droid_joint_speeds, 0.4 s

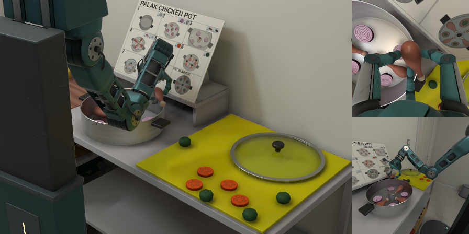R joints -3 28 101 41 -100 107, 580 96 124, 34 3 -94, -6 -100 -5, 44, tips 0 -30 152, 29 17 152, -23 13 150. Torso joints 701. Base. Camera -947 -932 978, 76 47 -46, 53 -85 1

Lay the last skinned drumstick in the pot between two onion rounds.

[-0.50, -0.03, -0.07, -0.90, 1.08, 1.75, 0.80, 0.000, 0.000, 0.000, 0.000, 0.000, 0.000, 0.000, 0.000, 0.000, 0.000, 0.000, 0.000, 0.000]
